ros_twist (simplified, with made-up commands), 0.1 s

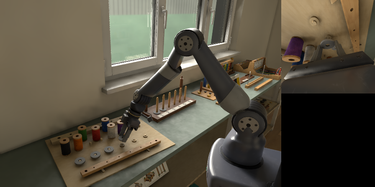R 586 33 58, 32 30 -90, -69 72 0, 43. Base. Camera 160 793 649, 37 -85 -38, -91 -40 1

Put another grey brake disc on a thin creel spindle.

twist: {linear: {x: -0.031, y: -0.181, z: 0.140}, angular: {x: -0.03, y: 0.01, z: -0.41}}
gripper: {position: 0.034}
cmd_vel: {linear: {x: 0.000, y: 0.000}, angular: {z: 0.00}}
